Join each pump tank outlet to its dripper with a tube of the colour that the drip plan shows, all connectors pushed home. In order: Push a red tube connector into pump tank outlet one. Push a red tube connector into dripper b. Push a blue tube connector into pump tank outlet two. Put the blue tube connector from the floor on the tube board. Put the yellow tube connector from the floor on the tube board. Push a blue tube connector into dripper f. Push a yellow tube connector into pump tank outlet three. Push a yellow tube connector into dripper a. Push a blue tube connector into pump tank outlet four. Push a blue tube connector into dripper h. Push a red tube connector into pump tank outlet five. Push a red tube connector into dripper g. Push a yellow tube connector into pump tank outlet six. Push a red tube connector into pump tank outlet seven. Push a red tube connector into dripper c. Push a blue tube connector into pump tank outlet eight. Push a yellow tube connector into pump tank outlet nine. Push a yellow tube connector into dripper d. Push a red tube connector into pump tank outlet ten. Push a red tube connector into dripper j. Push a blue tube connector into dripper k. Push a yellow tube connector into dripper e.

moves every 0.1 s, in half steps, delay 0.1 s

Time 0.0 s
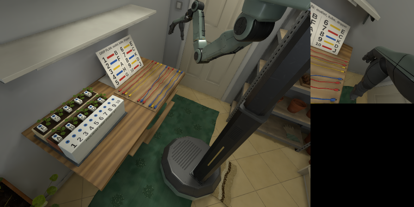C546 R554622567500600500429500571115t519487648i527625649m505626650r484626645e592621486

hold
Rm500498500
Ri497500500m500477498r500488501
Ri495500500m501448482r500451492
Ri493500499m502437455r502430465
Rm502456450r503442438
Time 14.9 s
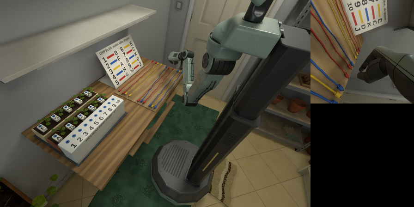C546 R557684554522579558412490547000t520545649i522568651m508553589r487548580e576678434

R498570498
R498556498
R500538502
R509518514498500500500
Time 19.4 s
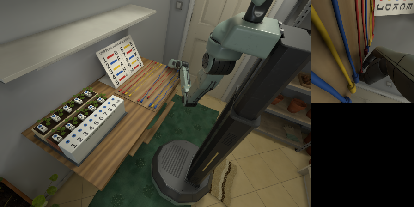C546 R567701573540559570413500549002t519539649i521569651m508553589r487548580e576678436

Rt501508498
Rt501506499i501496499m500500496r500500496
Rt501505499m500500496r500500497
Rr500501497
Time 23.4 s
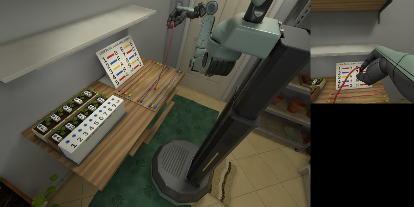C546 R532586513437573474438472574002t520541649i522569650m508554577r486552568e588638484

B470500499
B461500500
R509496494 B459500500
B465500500
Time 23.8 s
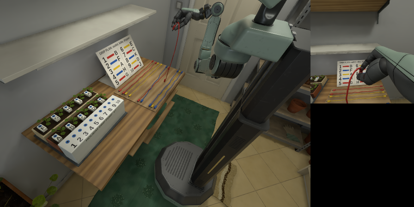C546 R545586507437573474438472574002t520541648i522569650m508554577r486552568e602638477

B478500500
hold
hold
hold
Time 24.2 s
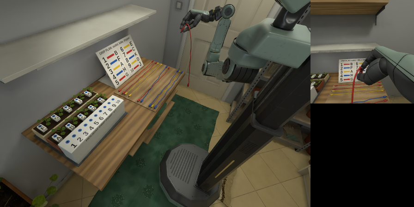C546 R552586503436573474438472574002t520541648i522569650m508554577r486552568e606638474

hold
hold
hold
hold
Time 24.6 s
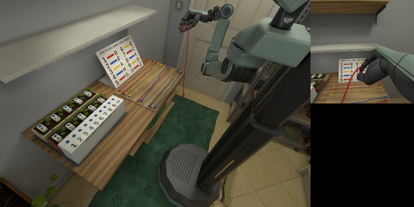C546 R552586503436573474438472574002t520541648i522569650m508554577r486552568e606638475

hold
hold
hold
hold
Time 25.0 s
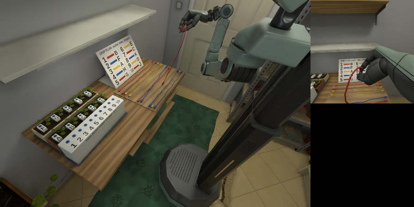C546 R551586503436573474438472574002t520541648i522569650m508554577r486552568e606638475

hold
hold
hold
hold
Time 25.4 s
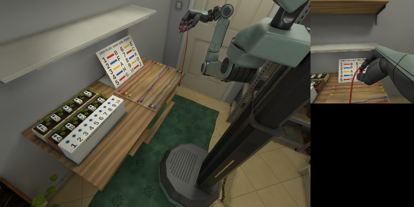C546 R551586503437573474438472574002t520541648i522569650m508554577r486552568e606638475

R468500466500500502500
R434500430501498504500
R421500417498496502500m500500501r500499501
R423500418497494503500t502508498i501492498
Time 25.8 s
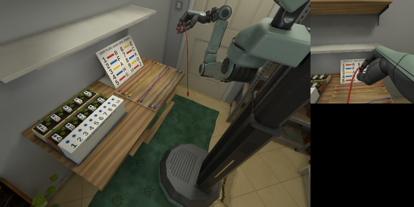C546 R542586493435572474438471573002t520541648i522569650m508554577r486551568e598641473

R426500422497494505500t501510497i501490497m500500499r500500499
R428500423497494507500t502511497i502489497
R428500421497492507500t502513496i502488496
R426500420495492507500t502514496i502487496
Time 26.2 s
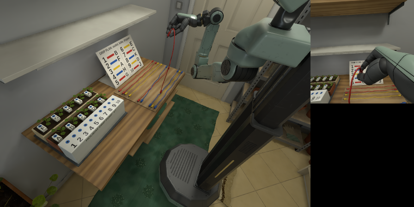C546 R525586476434569469436470571001t520541648i522568650m508554576r486551568e583644469

R428500419493490506500t502510497i501491497r500501500
R431500417493488506500t502508498i501493498
R435500416493488506500t502510497i501491497
R439502413491486504500t502507498i501494498
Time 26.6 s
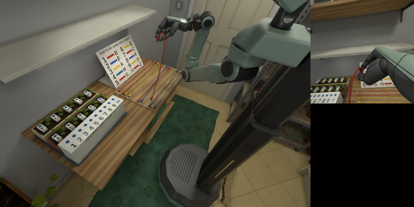C546 R509586457434564461432471567001t520541648i522569651m508554576r486552568e567647462

R444502410486482503500m500500501r500499501
R450500408486478501500
R456500407484476499500t502508498i501492498
R459500404483476497500t502510497i501491497
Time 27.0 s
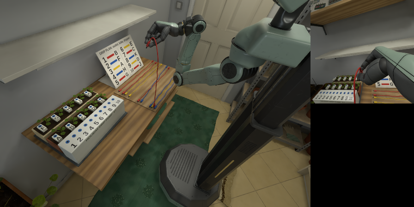C546 R497586436440559446423476559002t520541648i522569650m508554577r486551568e553649453

R465500401485476497500t502511497i501489496m500500499r500500499
R470500398487474495500t502513497i502488496
R478502396487474495500t502514496i502487496r500501499
R484500395487474495500t503515495i502486495
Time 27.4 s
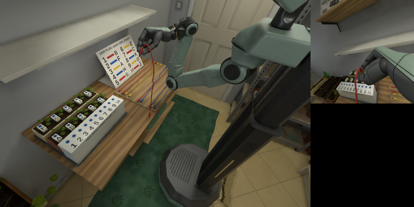C546 R490586413454554429412485545001t520541649i522568650m508554576r486551568e541650442

R490500396484474493500
R494502395486474491500t503514496
R498502394488474490500
R502500395488474490500
